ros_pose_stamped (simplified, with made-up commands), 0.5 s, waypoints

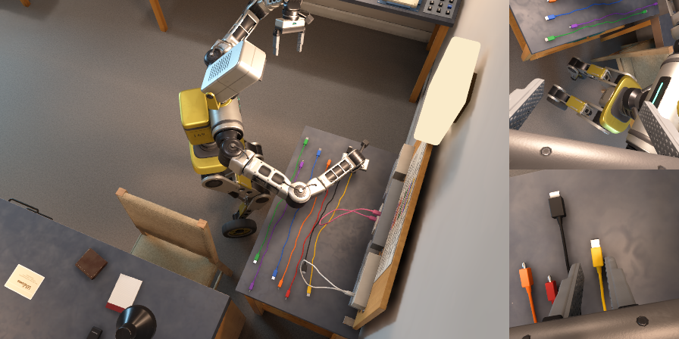R 562 -228 64, 17 30 -94, 87 -48 0, 26. L 337 130 464, -20 -53 -82, -84 -34 43, 110. Base. Camera 133 -1011 1823, 0 43 -90, 98 -15 -8
right_pose: {position: {x: 0.5616, y: -0.2280, z: 0.0643}, orientation: {x: -0.848, y: -0.500, z: -0.152, w: 0.088}}
right_gripper: {position: 0.0258}
left_pose: {position: {x: 0.3368, y: 0.1299, z: 0.4645}, orientation: {x: 0.817, y: -0.492, z: 0.053, w: 0.295}}
left_gripper: {position: 0.1100}
base: {forward: 0.0000, left: 0.0000, turn_left: 0.000}

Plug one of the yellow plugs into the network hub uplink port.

right_pose: {position: {x: 0.5664, y: -0.2261, z: 0.0167}, orientation: {x: -0.837, y: -0.449, z: -0.273, w: 0.153}}
left_pose: {position: {x: 0.3368, y: 0.1298, z: 0.4644}, orientation: {x: 0.817, y: -0.492, z: 0.053, w: 0.295}}
